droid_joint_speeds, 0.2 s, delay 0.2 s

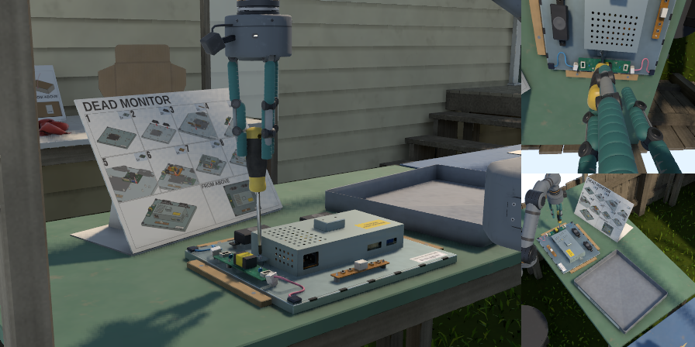R joints 32 -70 38 71 -24 84 55, 536 189 206, 0 0 -100, -66 -75 1, 37. Torso joints 815. Base. Camera -252 756 362, 79 -57 -20, -59 -81 0

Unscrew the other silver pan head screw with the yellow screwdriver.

[0.00, 0.02, 0.03, -0.05, -0.02, 0.05, 2.21, 0.78, 0.000, 0.000, 0.000, 0.00]
